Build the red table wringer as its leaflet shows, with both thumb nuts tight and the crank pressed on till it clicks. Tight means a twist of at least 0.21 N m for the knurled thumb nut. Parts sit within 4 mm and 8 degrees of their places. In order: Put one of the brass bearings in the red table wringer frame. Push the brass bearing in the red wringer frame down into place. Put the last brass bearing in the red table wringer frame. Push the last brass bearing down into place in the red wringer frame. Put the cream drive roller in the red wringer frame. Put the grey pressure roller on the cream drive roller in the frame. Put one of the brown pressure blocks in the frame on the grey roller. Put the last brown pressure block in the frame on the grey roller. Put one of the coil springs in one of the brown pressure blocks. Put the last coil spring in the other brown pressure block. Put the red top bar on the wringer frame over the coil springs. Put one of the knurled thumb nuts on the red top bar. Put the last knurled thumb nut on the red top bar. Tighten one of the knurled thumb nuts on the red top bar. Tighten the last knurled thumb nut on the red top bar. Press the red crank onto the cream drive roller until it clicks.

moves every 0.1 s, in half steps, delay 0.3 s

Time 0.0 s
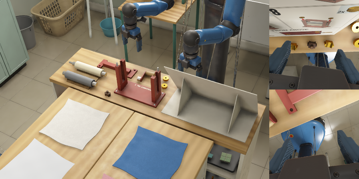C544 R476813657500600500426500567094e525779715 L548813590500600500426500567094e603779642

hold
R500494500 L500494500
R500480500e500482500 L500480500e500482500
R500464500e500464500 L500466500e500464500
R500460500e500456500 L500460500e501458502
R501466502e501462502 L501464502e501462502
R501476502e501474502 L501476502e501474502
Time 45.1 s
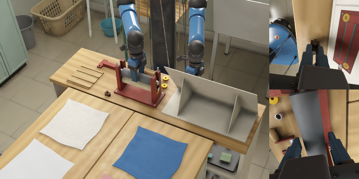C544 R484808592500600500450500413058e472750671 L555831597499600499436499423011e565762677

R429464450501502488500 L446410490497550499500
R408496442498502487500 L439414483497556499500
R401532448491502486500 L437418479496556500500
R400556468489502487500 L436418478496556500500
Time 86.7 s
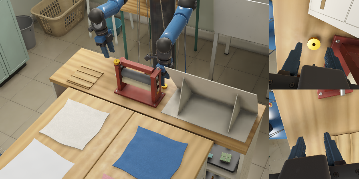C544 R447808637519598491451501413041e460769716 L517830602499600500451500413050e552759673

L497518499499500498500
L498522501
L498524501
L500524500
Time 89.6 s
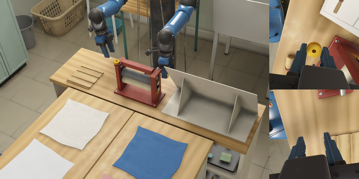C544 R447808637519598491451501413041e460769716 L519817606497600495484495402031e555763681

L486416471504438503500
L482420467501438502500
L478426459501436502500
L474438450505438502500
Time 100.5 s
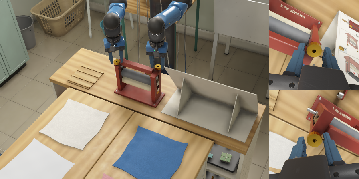C544 R459790598500600501595500531039e462754675 L509790585500600500599500489039e543745656

R501500502500392500500 L499500503500392500500
R500500500500392500500 L501500502500392500500
R500498500501392502500 L500500500500392500500
R500498500501392502500 L500498500500392500500
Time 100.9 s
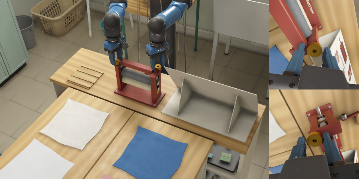C544 R459790599500600500548500588039e462754675 L509790585499600500579500561039e543745656

R500500500500394500500 L500498500500392500500
R500500500500392500500 L500500500500392500500
R501500502501392502500 L500500500500392500500
R501500502501392502500 L501498502500392500500
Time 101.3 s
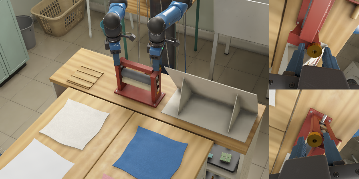C544 R459790598500600500467500594039e462754675 L509790585500600500508500600039e543745656

R500500500500392500500 L501498502500392500500
R500498500500392500500 L500500500500392500500
R500498500500392500500 L500500500500394500500
R500500500501392502500 L500500500500394500500
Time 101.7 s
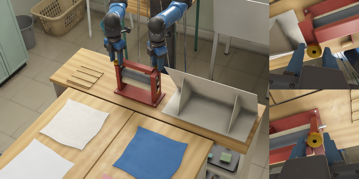C544 R459790599499600500408500539039e462754676 L509790585500600500432500573039e543745656

R500500500501392502500 L500498500500392500500
R501498502500392500500 L500498500500392500500
R501498502500394500500 L501500502501392502500
R500500500500394500500 L501500502501392502500
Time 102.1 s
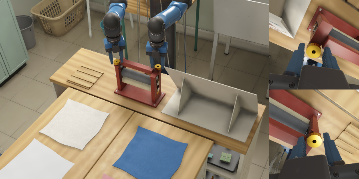C544 R459790598500600500409500459039e462754675 L509790585501600500400501500039e543745656

R500500500500392500500 L501498502500392500500
R500498500501392502500 L500498500500392500500
R500498500501392502500 L498500501500392500500
R501500502500392500500 L500500500500392500500
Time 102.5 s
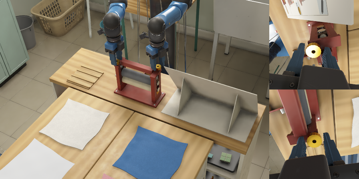C544 R459790598500600500469500405039e461754675 L509790585500600501433500426039e543745656

R501500502500392500500 L500500500500394500500
R500500500500394500500 L500498500500394500500
R500500500500396500500 L501498502500396500500
R499500503500408500500 L501500502500408500500
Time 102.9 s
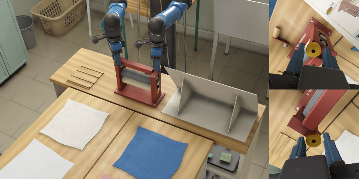C544 R459790599500600500549500413039e462754675 L509790585500600501510501400039e543745656

R499500503500428500500 L500500500500428500500
R500498500500460500500 L500500500500458500500
R500498500500486500500
hold
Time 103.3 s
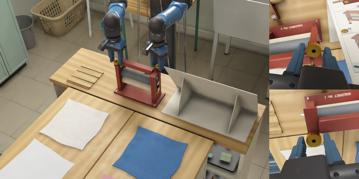C544 R459790599500600501597500474039e462754675 L509790585499600500578501437039e543745656

hold
R500500500500502500490 L498498501500500500490
hold
hold
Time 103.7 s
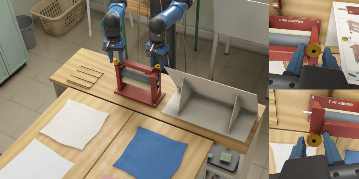C544 R459790599500600501598500480039e462754675 L509790585499600500582501442039e543745656

hold
hold
hold
hold
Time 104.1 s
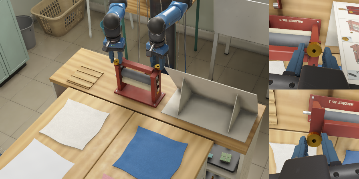C544 R459790599500600501598500480031e461754675 L509790585499600500582501442033e543745656

L501500502500500500497
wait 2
R501498502500530500500 L501500502500530500500
R501498502500562500500 L501500502500564500500
R501498502500584500500 L501500502500586500500
R501498502498600501500 L500500500500600500500
R503498501500608500500 L502500499500608500500
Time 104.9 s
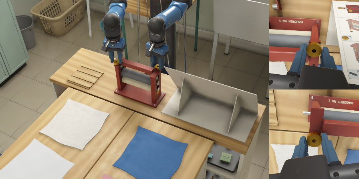C544 R459790599500600501593500464031e461754675 L509790585499600500571501430031e543745656

R502498499500608500500 L502500499500608500500
R502498499500608500500 L502498499500608500500
R502498499499608498500 L502498499500608500500
R502498499499608498500 L501498497498608501500
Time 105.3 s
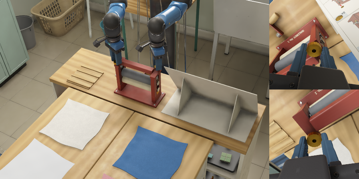C544 R459790599500600500543500410031e462754675 L509790585500600501502501400031e543745656

R502498499500608500500 L501498497498608501500
R502498499500608500500 L501498497500608500500
R502498499500608500500 L501498497500608500500
R502498499499608498500 L500498496500608500500
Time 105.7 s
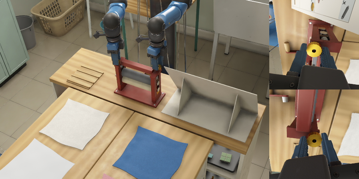C544 R459790599500600500453500412031e462754675 L509790585500600500421500439031e543745656

R502498499499608498500 L500498496498608501500
R502498499500608500500 L499498498498608501500
R501498497500608500500 L499498498498608501500
R501498497499608498500 L499498498500608500500
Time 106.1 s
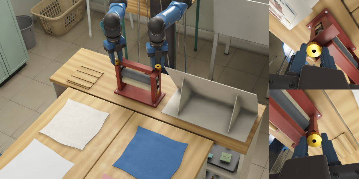C544 R459790599500600500403500475031e462754676 L509790585500600500401500517031e543745656

R502498499497608499500 L499498498500608500500
R500498500498608501500 L499498498500608500500
R500498500500606500500 L499498498498608501500
R502498499499606498500 L499498498498608501500
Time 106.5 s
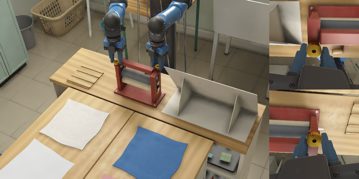C544 R459790599500600500411500546031e462754676 L509790585500600500438500578031e543745656

R502498499499608498500 L499498498500608500500
R500498500500610500500 L499498498500608500500
R500498500500608500500 L499498498498608501500
R500498500499608498500 L499498498499608503500
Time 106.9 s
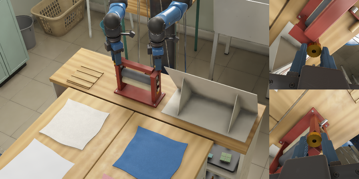C544 R459790599500600500484500599031e462754675 L509790585500600500526500597031e543745656

R500498500499608498500 L499498498500608500500
R500498500500608500500 L499498498498608501500
R500498500500606500500 L499498498498606501500
R500498500500592500500 L499498498500592500500
